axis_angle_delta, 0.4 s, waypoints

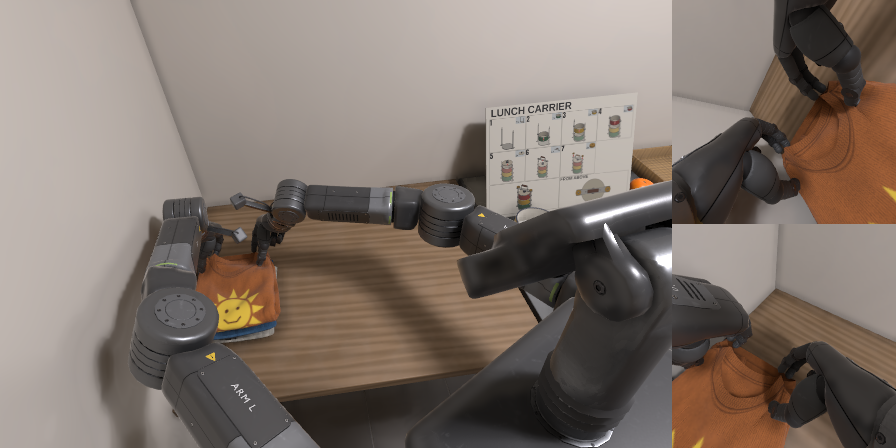R 672 75 66, -8 45 -89, 92 -30 -24, 42, tips 15 18 124, 24 75 125, 6 75 125, -10 40 66, -22 39 59. L 724 185 72, 4 33 -94, -75 64 19, 46, tips 15 -16 125, 24 -77 125, 7 -77 125, -10 -40 66, -21 -40 60. Base. Camera 31 247 764, 61 -38 -69, -56 -83 -4

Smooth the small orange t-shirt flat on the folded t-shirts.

right position: 0.0 0.0 -0.1; gripper: 3.2; thumb: 0.0 0.5 0.0; index: 0.0 -0.4 0.0; middle: 0.0 -0.5 0.0; ring: 0.0 0.0 -0.1; little: 0.1 0.0 0.0
left position: 0.0 0.0 -0.1; gripper: 3.5; thumb: 0.0 -0.5 0.0; index: 0.0 0.6 0.0; middle: 0.0 0.5 0.0; little: 0.0 0.0 0.0
base: 0.0 0.0 0.0
